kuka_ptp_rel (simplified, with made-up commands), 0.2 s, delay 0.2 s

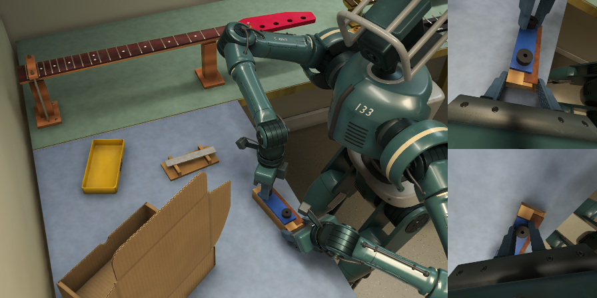R joints 111 6 -105 102 -72 74 -48, 362 46 58, 1 0 -100, -67 -74 0, 25. L joints 8 69 -17 133 99 -59 -36, 329 161 22, 12 -74 -67, -98 -21 6, 58. Torso joints 381. Base. Camera 772 829 1116, -24 -66 -72, -94 35 -1

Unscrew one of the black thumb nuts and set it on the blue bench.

R: PTP_REL {A1 -1.51, A2 0.14, A3 1.46, A4 -0.16, A5 -1.29, A6 1.68, A7 -22.78}
R: GRIP(21.3)
L: PTP_REL {A1 0.03, A2 -0.04, A3 -0.06, A4 -0.03, A5 -0.05, A6 -0.01, A7 0.00}
L: GRIP(54.3)
